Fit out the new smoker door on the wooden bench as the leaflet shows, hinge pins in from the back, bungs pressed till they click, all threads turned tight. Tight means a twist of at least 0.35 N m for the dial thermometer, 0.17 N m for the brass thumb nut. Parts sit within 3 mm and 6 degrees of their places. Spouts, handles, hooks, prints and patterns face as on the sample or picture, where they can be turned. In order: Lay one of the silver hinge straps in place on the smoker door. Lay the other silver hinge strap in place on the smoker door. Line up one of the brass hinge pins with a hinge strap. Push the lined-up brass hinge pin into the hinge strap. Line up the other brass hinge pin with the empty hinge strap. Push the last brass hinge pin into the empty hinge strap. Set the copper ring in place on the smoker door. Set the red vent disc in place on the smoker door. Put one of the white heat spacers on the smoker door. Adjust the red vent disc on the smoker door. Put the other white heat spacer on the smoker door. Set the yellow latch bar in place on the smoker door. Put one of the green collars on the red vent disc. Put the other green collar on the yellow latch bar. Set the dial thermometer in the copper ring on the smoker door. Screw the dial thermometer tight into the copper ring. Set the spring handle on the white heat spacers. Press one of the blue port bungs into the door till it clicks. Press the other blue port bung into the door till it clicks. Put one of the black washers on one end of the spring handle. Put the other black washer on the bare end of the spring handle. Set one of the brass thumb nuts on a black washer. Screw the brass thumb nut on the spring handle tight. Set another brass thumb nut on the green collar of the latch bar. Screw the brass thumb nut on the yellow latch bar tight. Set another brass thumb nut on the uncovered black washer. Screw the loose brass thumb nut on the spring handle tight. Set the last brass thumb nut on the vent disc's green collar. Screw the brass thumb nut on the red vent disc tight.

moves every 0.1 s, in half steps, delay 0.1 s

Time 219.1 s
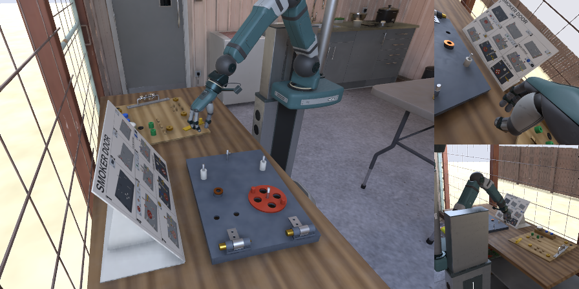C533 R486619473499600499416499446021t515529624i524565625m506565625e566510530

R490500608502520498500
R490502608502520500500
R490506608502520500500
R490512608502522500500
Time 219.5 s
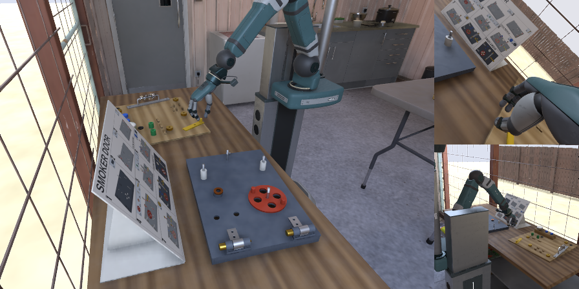C533 R484619496500600500409500459021t515529624i524565625m506565625e569507539

R490518606500522500500
R492522598500520500500
R493522586502518500500
R495518562502512500500
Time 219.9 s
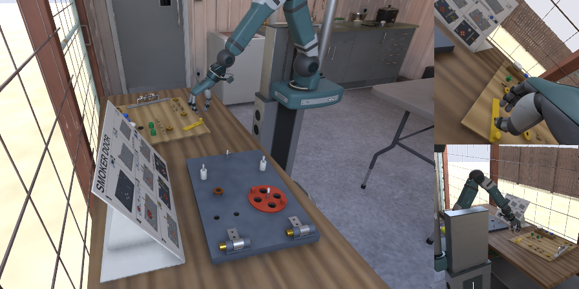C533 R483623515500600499404500473021t515529624i524565625m506565625e568506543

R497512540502508500500
R498506520
R498502508
hold
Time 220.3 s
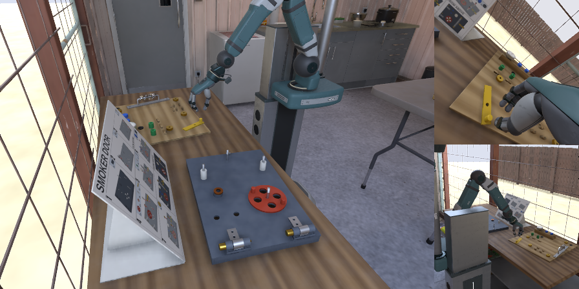C533 R482626524500600500402500479021t515529624i524565625m506565625e567507546

hold
R500516498500500500500
R500536494
R500552492500498500500
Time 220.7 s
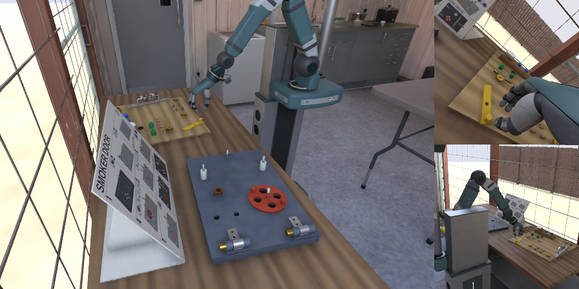C533 R482627524500600500402500479021t515529624i524565625m506565625e566507546

R502556494
R502544498
R500526498
R500512500
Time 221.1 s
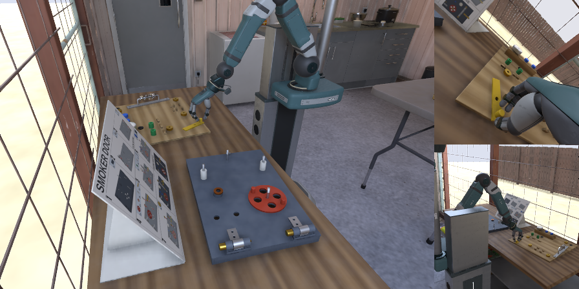C533 R482638523500600500402500478021t515529624i524565625m506565625e558512543

hold
hold
Rt500504500i500495500m500495500
hold
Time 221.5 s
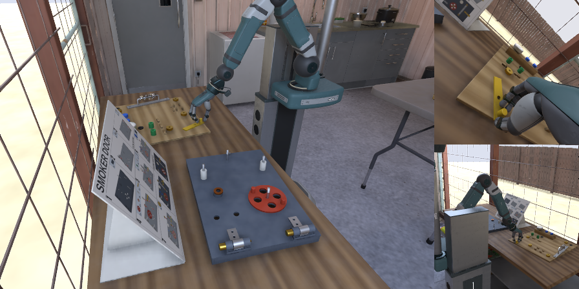C533 R482639523500600500402500478019t515529624i524564625m506564625e557513543

Rt500504500i500495500m500495500
Rt500504500i500494500m500495500
Rt500499500i500495500m500495500
Ri500494500m500495500
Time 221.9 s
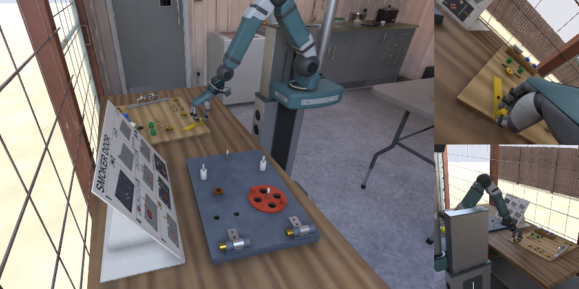C533 R482639523500600500402500478010t515533624i524558626m506558625e557513543

Ri499499500m500495500
Rm500495500
Rt500506499i499498499m500500499
Rt501510497i499495498m500499498
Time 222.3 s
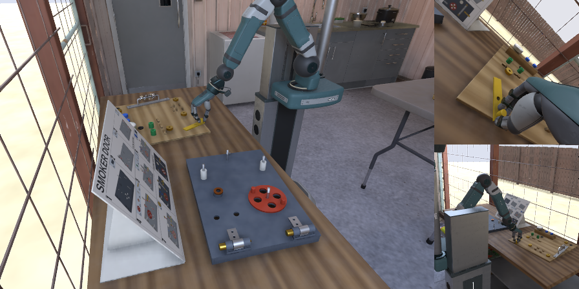C533 R482639523500600500402500478009t515530624i523556626m506553626e557513543

Rt501509498i500496499
hold
Ri499496499
Rt500507498m500498499
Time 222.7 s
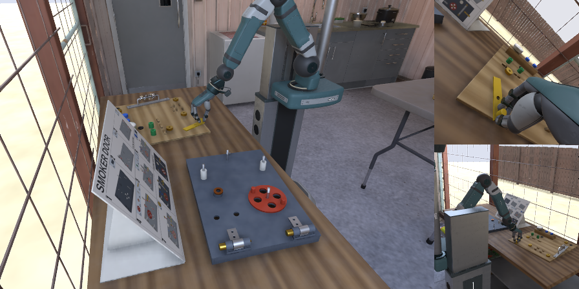C533 R482639523500600500402500478007t515533624i524555626m506554625e557513543

hold
hold
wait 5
R500490500
R500476498
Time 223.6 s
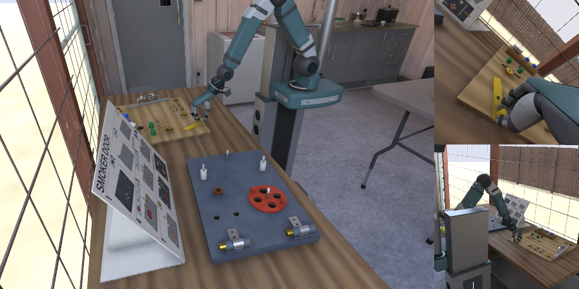C533 R482639523500600500402500478007t515533624i524555626m506554625e557513543

R502448494500498500500
R504422488
R510406478500494500500i499494498
R515404464500490500500t501508498i499493497
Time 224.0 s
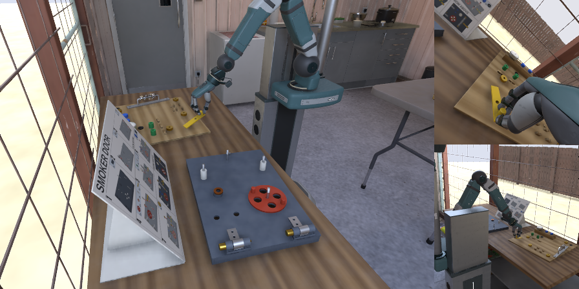C533 R483626521500600500403500477007t515533624i524556626m506554625e565508545

R523428438500486500500m500497499
R533456415500480500500
R540480403500476500500
R542494397500476500500
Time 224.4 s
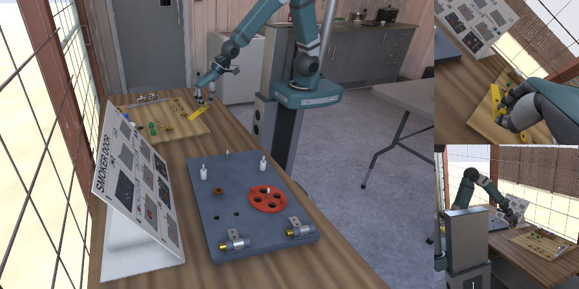C533 R490612504500600500407500462006t515533624i525555626m507554625e578503543

R542498395498476500500
R544500393498476500500
R544504393500476500500
R544508393500476500500
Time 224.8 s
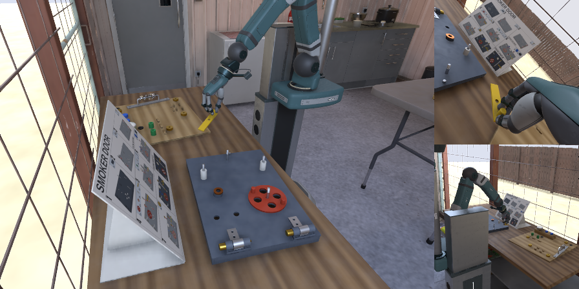C533 R497612485500600500415500448006t515533624i525555626m507554625e579503539

R544512393498476500500
R546518395498478500500
R542522403498480500500
R535524415498482500500
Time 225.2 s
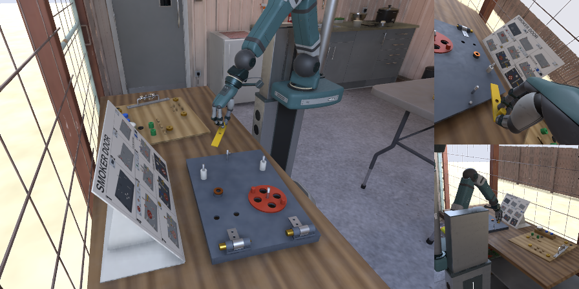C533 R507616461500600500426500432006t515533624i525555626m507554625e576507529

R527520436500488500500
R519514460498492500500
R510506480
R506502492
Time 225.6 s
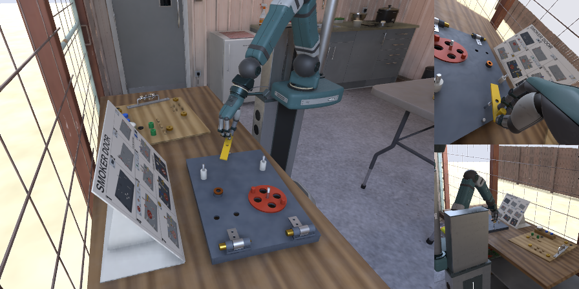C533 R511619452500600500431500427006t515533624i525556626m507554625e575509524

hold
hold
R502506498
R504510498
